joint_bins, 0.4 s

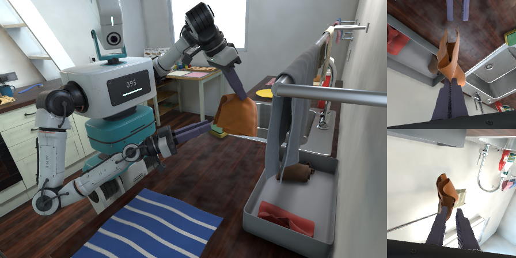R joints 9 28 -38 129 -8 -13 -145, 467 15 1120, 70 67 25, -69 72 -1, 20. L joints 124 -1 -103 58 -84 106 103, 561 80 1219, 31 40 -87, -79 61 0, 2. Torso joints 397. Base. Camera 823 -566 1444, -52 73 -44, 83 55 -6

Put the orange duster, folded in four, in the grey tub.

137 123 124 122 129 125 128 40 128 128 128 128 128 128 128 2 128 128 128 128
